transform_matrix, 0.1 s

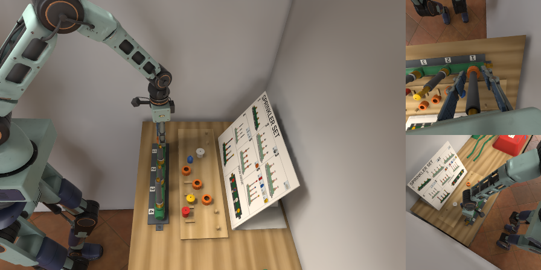R 455 201 94, 0 0 -100, -19 98 0, 46. Base. Camera 507 -563 912, 10 69 -72, 100 -6 8
matrix: -0.982 -0.190 0.001 0.455 -0.190 0.982 -0.001 0.201 -0.001 -0.001 -1.000 0.094; gripper: 0.046
base: 0.000 0.000 0.000

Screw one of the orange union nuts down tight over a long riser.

matrix: -0.983 -0.182 -0.007 0.455 -0.182 0.983 0.003 0.201 0.006 0.005 -1.000 0.094; gripper: 0.006
